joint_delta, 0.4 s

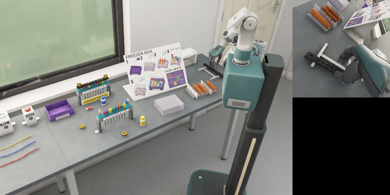R joints 114 123 -115 64 117 -88 -103, 137 -654 72, 0 0 -100, 72 69 0, 27, tips 15 26 124, 23 68 125, 6 68 125, -10 41 66, -21 39 59. Torso joints 701. Base. Camera 221 1261 1163, 18 -78 -61, -97 -23 1

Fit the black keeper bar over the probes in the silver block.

R508500486496499508494499t500500500i500501499m500501500r500500500l500500500 B500500500
